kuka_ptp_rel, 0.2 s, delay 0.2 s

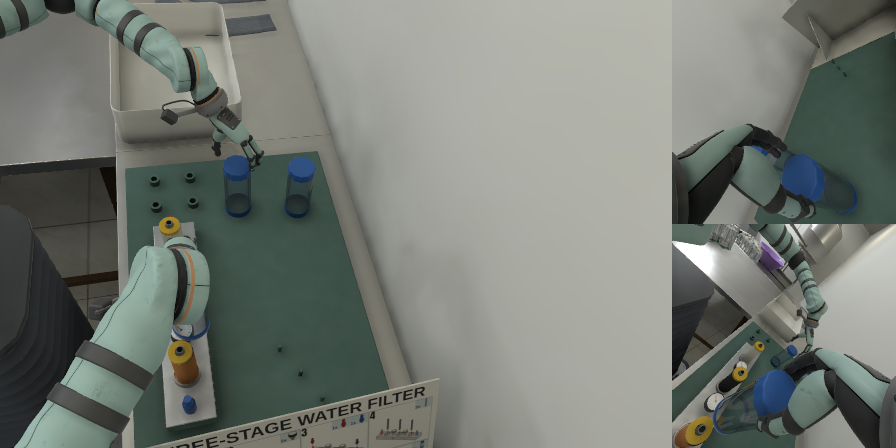R joints 79 75 -59 110 139 -76 -9, 426 -165 332, 1 0 -100, 16 99 0, 50, tips 13 8 105, 18 71 106, 3 70 105. L joints 69 63 -70 97 89 -54 34, 543 186 180, 0 0 -100, -82 57 0, 66, tips 13 0 104, 18 -78 105, 4 -79 105. Torso joints 339. Base. Camera 462 -525 985, 25 53 -81, 96 -24 14

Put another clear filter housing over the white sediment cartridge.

R: PTP_REL {A1 -2.19, A2 0.82, A3 0.39, A4 0.85, A5 -0.31, A6 1.10, A7 -2.26}
R: GRIP(35.4)
L: PTP_REL {A1 0.00, A2 -0.05, A3 0.00, A4 -0.11, A5 0.06, A6 0.01, A7 -0.10}
L: GRIP(66.2)
